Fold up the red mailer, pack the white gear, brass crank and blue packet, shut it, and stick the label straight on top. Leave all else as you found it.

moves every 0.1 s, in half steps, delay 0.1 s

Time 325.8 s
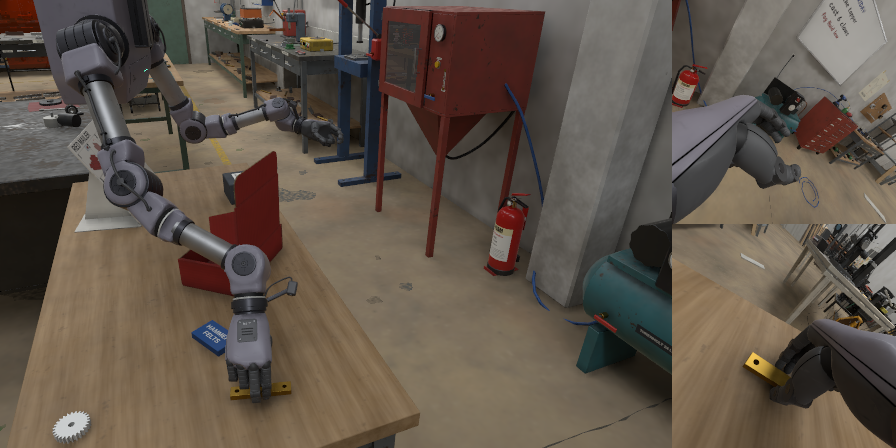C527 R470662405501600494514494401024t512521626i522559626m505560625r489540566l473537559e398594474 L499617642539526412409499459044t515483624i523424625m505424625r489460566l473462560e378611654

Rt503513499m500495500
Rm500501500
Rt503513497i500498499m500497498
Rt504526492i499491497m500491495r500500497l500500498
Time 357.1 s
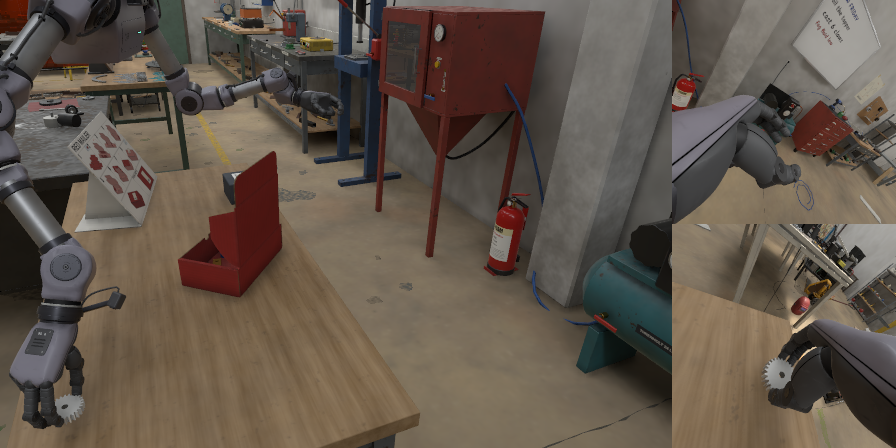C527 R394652385500600499486499401042t514518624i523574625m505575625r488541557l473539553e348552452 L499592642539526412409499459044t515483624i523424625m505424625r489460566l473462560e378586654

hold
hold
Rr500501499l500501499
R505502515498494505500
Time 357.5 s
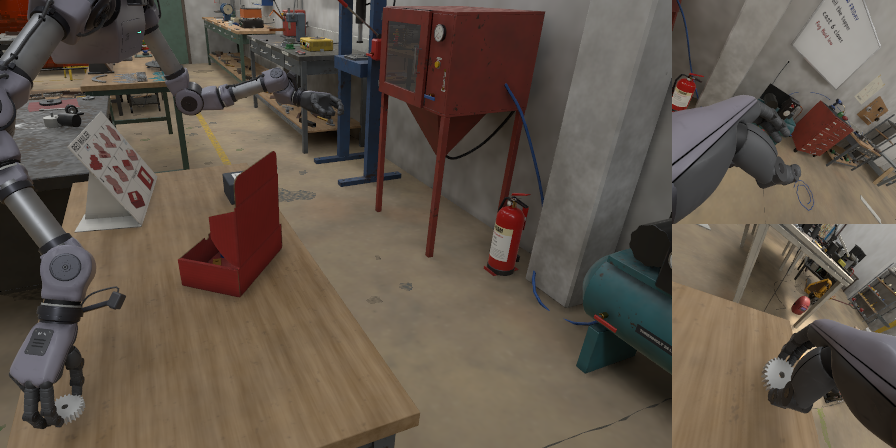C527 R394652385500600499486499401042t514518624i523574625m505575625r488542556l472539551e348552452 L499592642539526412409499459044t515483624i523424625m505424625r489460566l473462560e378586654

R513508542494484511500
R522514571490474520500
R530514592483464526500
R533508604480460527500
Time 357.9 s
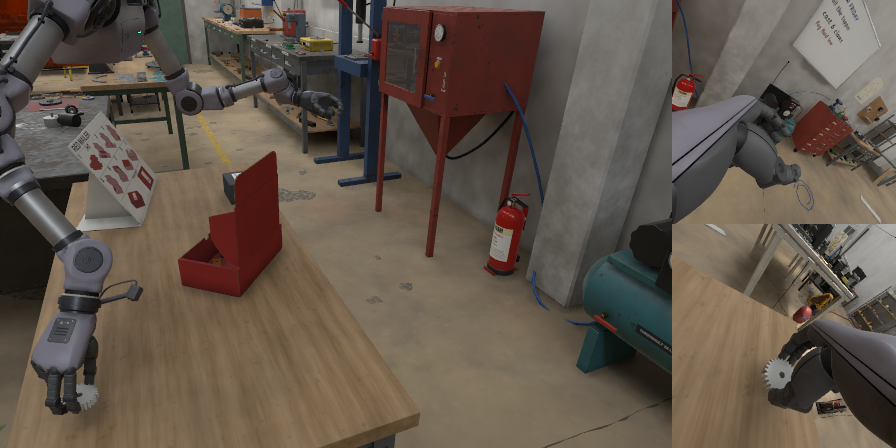C527 R398654397488599490504491400042t514518624i523574625m505575625r488543555l472540551e345557456 L499592642539526412409499459044t515483624i523424625m505424625r489460566l473462560e378586654

R531502609478464524500
R526500612481470520500
R517498616484476518500
R508498616488484517500
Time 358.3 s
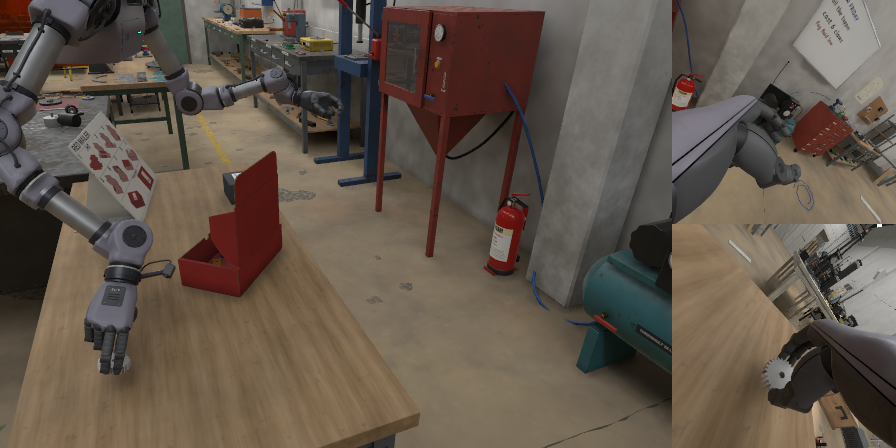C527 R403653419477593473528480406042t514518624i523574625m505575625r488543555l472540551e340568468 L499592642539526412409499459044t515483624i523424625m505424625r489460566l473462560e378586654

R502496612492490515500
R500492613495494513500t505531492
R501486615497498512500
R505478608496504506500
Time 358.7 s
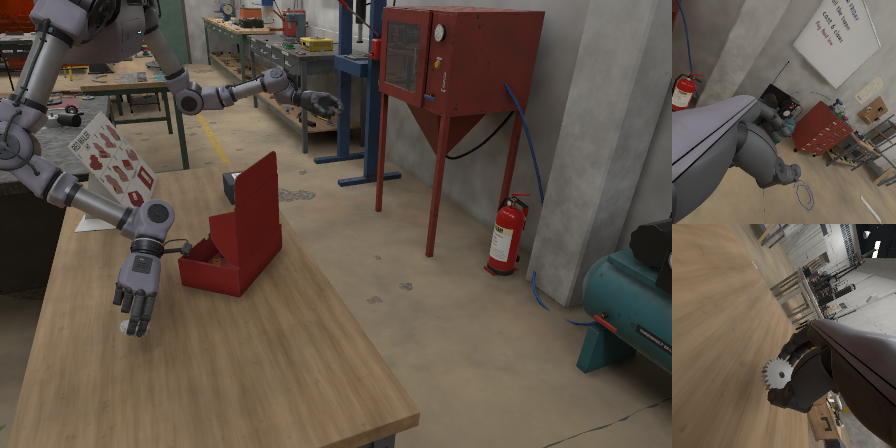C527 R403651442469589467535479409042t516517624i523574625m505575625r488543555l472540551e336577484 L499592642539526412409499459044t515483624i523424625m505424625r489460566l473462560e378586654

R513468607495510498500
R519460602495516489500
R526456594495520480500
R533452593497524475500
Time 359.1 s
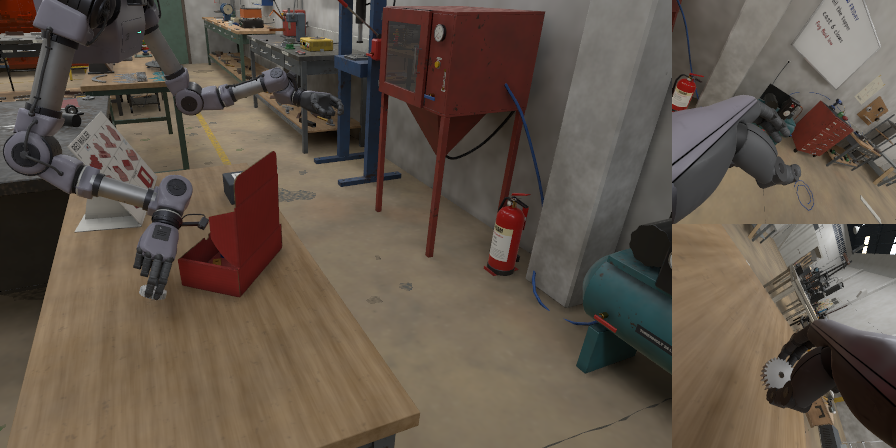C527 R407643464472590467524473407042t516517624i523574625m505575625r488543555l472540551e336585502 L499592642539526412409499459044t515483624i523424625m505424625r489460566l473462560e378586654

R534458592500526471500t502532491
R539468597508524474500
R540486594517520481500
R547500591528510485500
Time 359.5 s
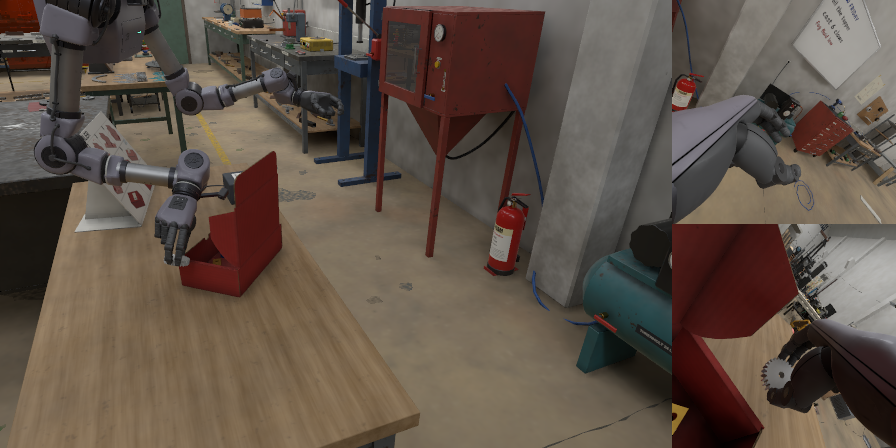C527 R416637483483595475503475403042t515517624i523574625m505575625r488543555l472540551e342589521 L499592642539526412409499459044t515483624i523424625m505424625r489460566l473462560e378586654

R555512585534498488500
R563514572532486492500
R572512563528476489500
R573506547519474484500
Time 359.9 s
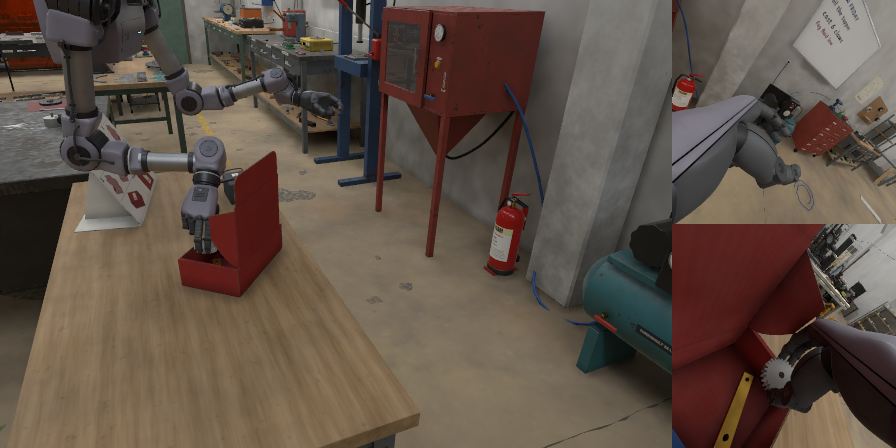C527 R429639500492600495509496401042t515517624i523574625m505575625r488543555l472540551e349591531 L499592642539526412409499459044t515483624i523424625m505424625r489460566l473462560e378586654

R568500532510476484500
R552496517503484488500
R526496508
hold
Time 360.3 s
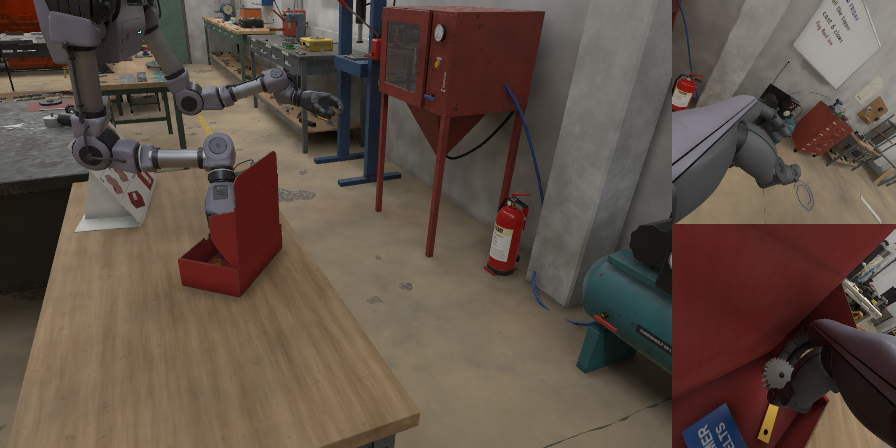C527 R440639504500600499521499402042t515517624i523574625m505575625r488543555l472540551e353591533 L499592642539526412409499459044t515483624i523424625m505424625r489460566l473462560e378586654

hold
hold
hold
R499520498500498500500
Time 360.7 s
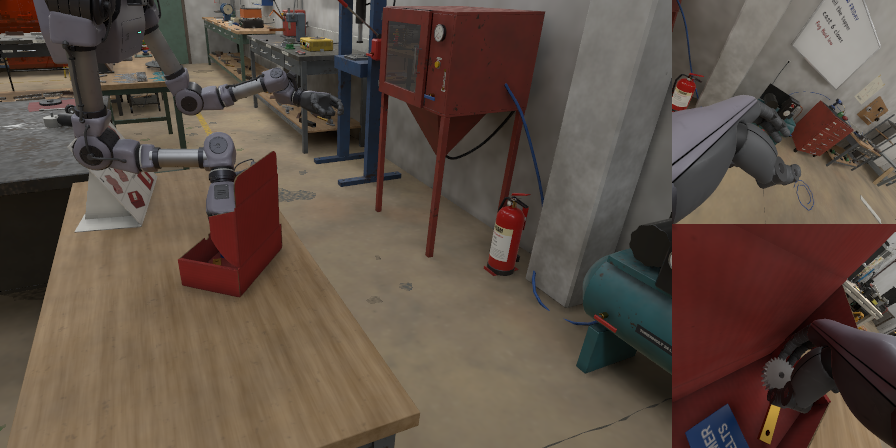C527 R440639504501600499521499402042t515517624i523574625m505575625r488543555l472540551e353591533 L499592642539526412409499459044t515483624i523424625m505424625r489460566l473462560e378586654

R499542498
R500558500
R500566500
R500572500
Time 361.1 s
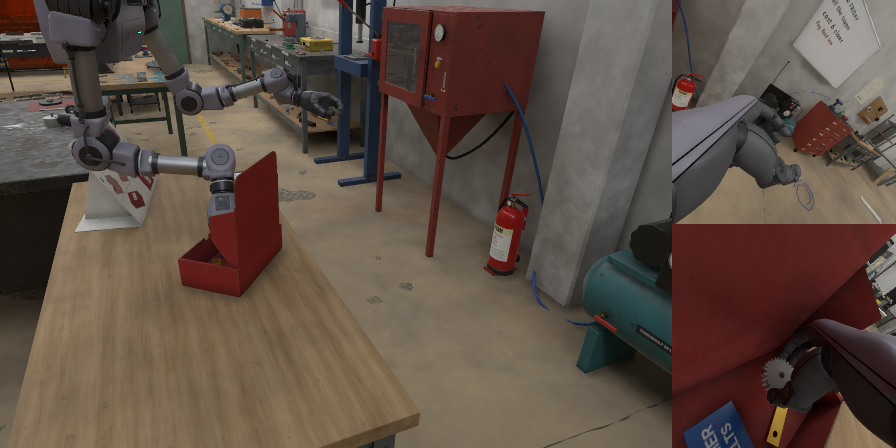C527 R440650504500600499522499402042t515517624i523574625m505575625r488543555l472540551e353591531 L499592642539526412409499459044t515483624i523424625m505424625r489460566l473462560e378586654

R499570498
R500550500
R501532502
R501514502
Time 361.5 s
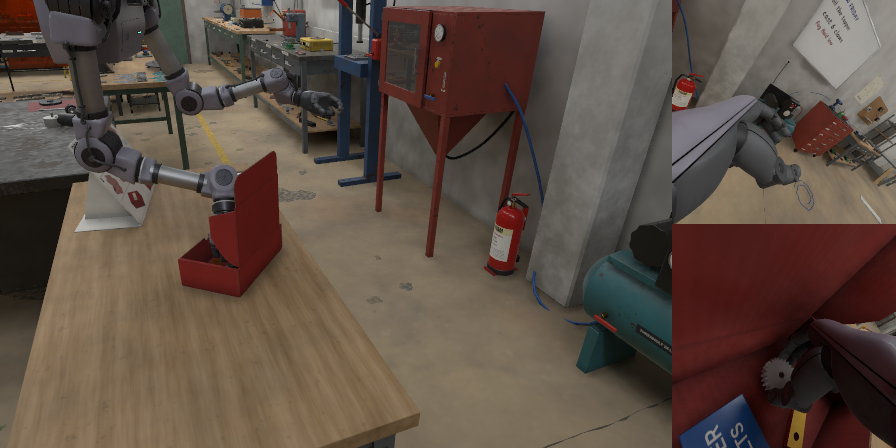C527 R440661504500600499522499402042t515517624i523574625m505575625r488543555l472540551e355592530 L499592642539526412409499459044t515483624i523424625m505424625r489460566l473462560e378586654

R500504500
hold
hold
Rt501516497i499492499m500492498 L488516484511508499500t500497500i500503500m500504500
Rt500499500i500499500m500499500 L474534468524516495500t500496500i500505500m500505500
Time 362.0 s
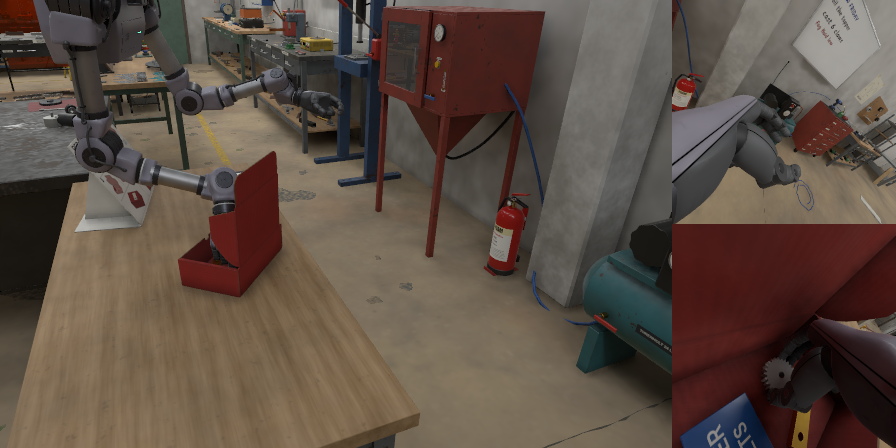C527 R440662504501600499522499402042t515517624i523574625m505575625r488543555l472540551e355592530 L498592641539526412409499459044t515483624i523424625m505424625r489460566l473462560e377586654

R499498498i500501500m500501500 L460550453536526492500t500496500m500505500
R499494498 L451556448546534489500t500496500i500504500m500504500
R500470500t500501500i500501500m500501500 L445558444549538486500t500499500i500499500m500501500
R500444500t501500500i500501500m500501500 L443558445548542484500t500495499i500503499m500503499l500500499
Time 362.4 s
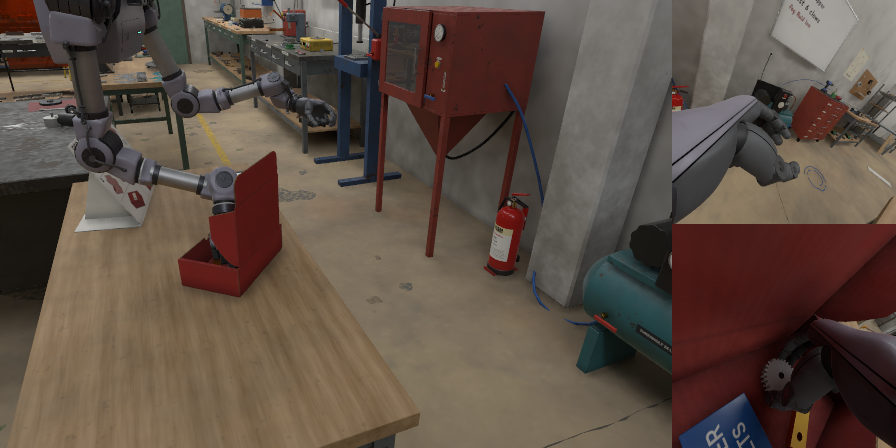C527 R440660504500600499522499402047t515515624i523576625m505577625r488543555l472540551e355592530 L489603632524548416403514480033t515478624i523429625m505430625r489460566l473462560e374588649

R498422501t500496500i500505500m500505500r500500501 L440558447547544482500t499500500i500501500m500501500l500501500
R498412501501500502500t500493500i501508500m500508500r500498505l500499504 L436556448546548481500t500499500m500501500l500501500
R494406501498496510500t500491500i501510500m500510500r500499505 L433552452543550478500t500491499i500504500m500504499r500499498l500500499
R491402500498494519500t500495500i501506500m500506500r500499505l500499505 L432550455540550477500t500501500i500499500m500499500r500500501l500499500
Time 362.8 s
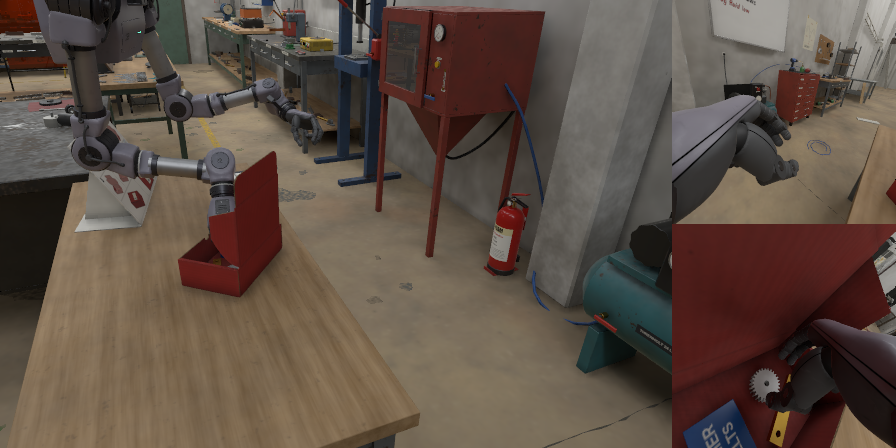C527 R439644504500600499522499402058t515510624i524582625m505583625r488542558l473539553e352591532 L475616621508572431406528519030t515476624i523430625m505432625r489460566l473463559e370590642

R489398496495494527500m500502500r500499505l500499504 L433546456538552473500t500501500i500499500r500500501
R489392490492494530500r500499505l500499504 L431546457536556472500t500504501l500500501
R490394483488500521500t500501500r500499504 L434540463531556472500
R493392477484506512500 L431538466528556469500
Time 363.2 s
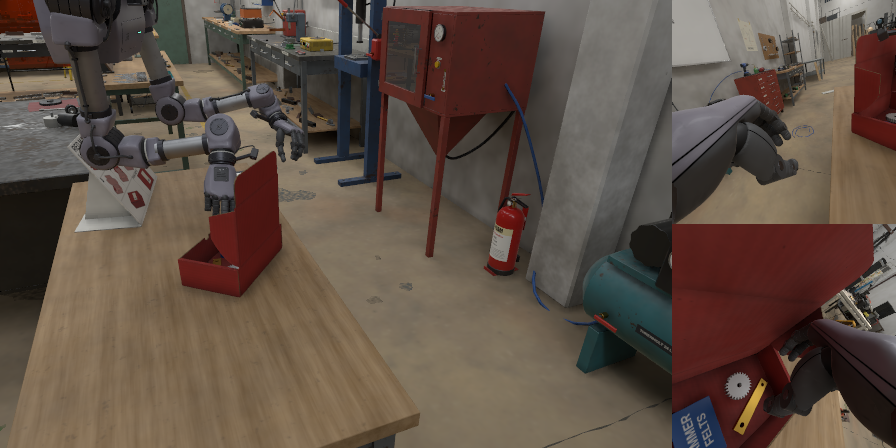C527 R436622503482598495526500403066t515506624i524587625m505587625r489541565l473538558e360592535 L460627613501587451427534559030t515476624i523430625m505431625r489460566l473462559e365591635

R498396472480512500500 L434532467523556469500
R507396468479514492500 L439528469520556468500
R520398468481510487500 L448522474516550473500
R536404474483502483500 L458518480510538480500
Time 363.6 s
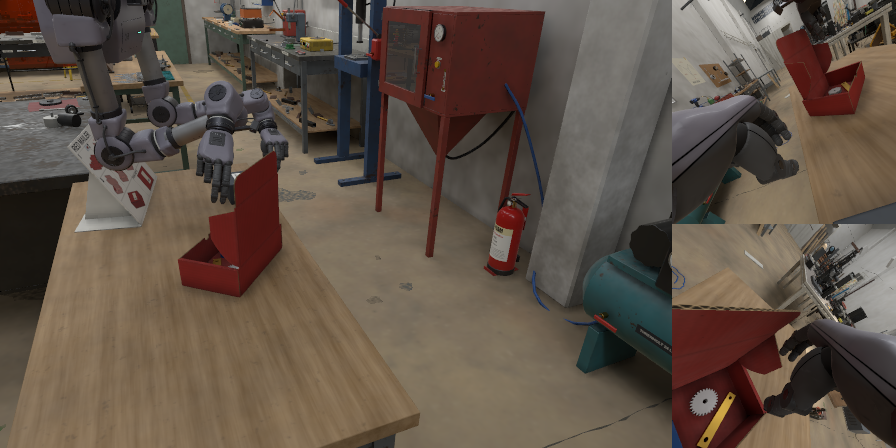C527 R436601497483597483518487403065t515507624i524587625m505587625r489540566l473538559e369592533 L447633608506593464464535587031t515476624i523430625m505431625r489460566l473462560e361592629

R557418484492488479500 L474510488506522489500
R574436498504474480500
R586454513515460484500
R591470528521448488500
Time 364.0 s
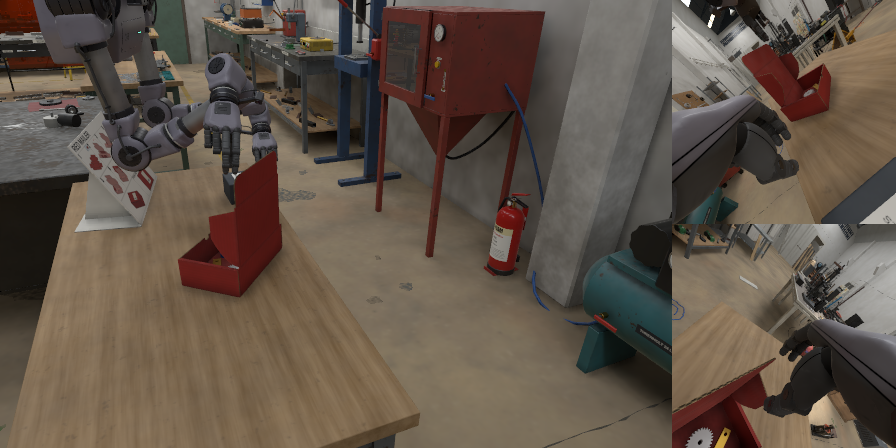C527 R449585494498598481527482406065t515507624i524587625m505587625r489540566l473538559e381591531 L443635606508594467479534592031t515476624i523430625m505431625r489460566l473462560e360592627

R589484544525442493500
R591492557526438494500
R584494566526436494500
R578494576527434496500
